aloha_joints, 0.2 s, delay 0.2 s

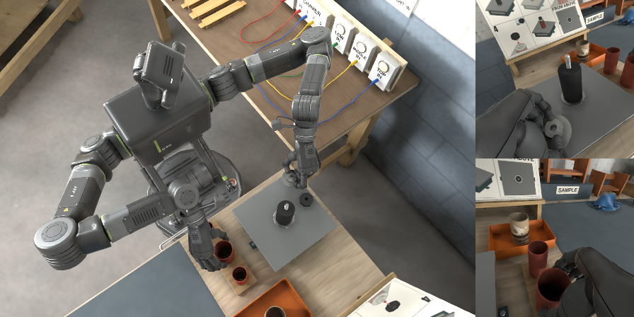R joints 128 33 -102 122 -113 87 -38, 505 -74 79, 31 36 -88, 75 -66 0, 55, tips 15 12 124, 21 83 126, 4 81 126, -13 83 122, -27 83 109. L joints 132 73 -100 123 98 -60 52, 448 206 114, -5 -40 -91, -99 16 -1, 13, tips 18 -28 106, 17 -66 108, 7 -45 63, -10 -43 56, -22 -42 51. Torso joints 180. Base. Camera 717 -112 1099, -38 21 -90, 57 82 -5
[2.311, 1.272, -1.746, 2.144, 1.714, -1.051, 0.911, 0.13, 0.018, -0.028, 0.106, 0.017, -0.066, 0.108, 0.007, -0.045, 0.063, -0.010, -0.043, 0.056, -0.022, -0.042, 0.051, 2.234, 0.567, -1.786, 2.135, -1.976, 1.511, -0.669, 0.57, 0.015, 0.012, 0.124, 0.021, 0.083, 0.126, 0.004, 0.081, 0.126, -0.013, 0.083, 0.122, -0.027, 0.083, 0.109, 0.180, 0.000, 0.000, 0.000]

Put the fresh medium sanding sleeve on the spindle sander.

[2.311, 1.272, -1.745, 2.144, 1.714, -1.051, 0.910, 0.00, 0.018, -0.038, 0.102, 0.019, -0.056, 0.104, 0.007, -0.045, 0.063, -0.010, -0.043, 0.056, -0.021, -0.041, 0.051, 2.264, 0.574, -1.756, 2.114, -1.930, 1.519, -0.716, 0.35, 0.016, 0.022, 0.124, 0.021, 0.077, 0.125, 0.004, 0.075, 0.124, -0.013, 0.075, 0.122, -0.028, 0.077, 0.109, 0.180, 0.000, 0.000, 0.000]
